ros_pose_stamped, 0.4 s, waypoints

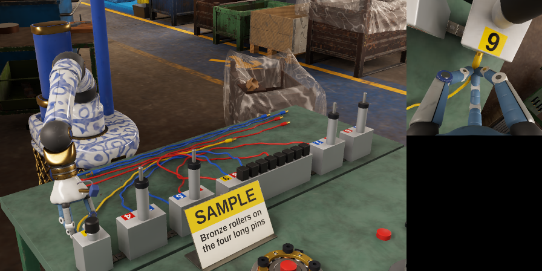R 670 -308 56, 30 -2 -95, -16 -99 -3, 0, tips 0 -10 146, 6 5 147, -3 5 143. Base. Camera 1654 -671 764, -73 56 -40, 61 79 -1
pose: {position: {x: 0.6698, y: -0.3079, z: 0.0564}, orientation: {x: -0.985, y: 0.082, z: -0.152, w: 0.001}}
gripper: {position: 0.0000}
thumb: {thumb_x: 0.0000, thumb_y: -0.0105, thumb_z: 0.1465}
index: {index_x: 0.0058, index_y: 0.0048, index_z: 0.1474}
middle: {middle_x: -0.0028, middle_y: 0.0048, middle_z: 0.1429}
base: {forward: 0.0000, left: 0.0000, turn_left: 0.000}

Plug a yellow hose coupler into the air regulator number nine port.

pose: {position: {x: 0.6638, y: -0.3082, z: 0.0560}, orientation: {x: -0.984, y: 0.081, z: -0.159, w: 0.003}}
gripper: {position: 0.0595}
thumb: {thumb_x: 0.0000, thumb_y: 0.0300, thumb_z: 0.1100}
index: {index_x: -0.0382, index_y: -0.0224, index_z: 0.0859}
middle: {middle_x: 0.0342, middle_y: -0.0197, middle_z: 0.0944}
base: {forward: 0.0007, left: 0.0000, turn_left: 0.002}
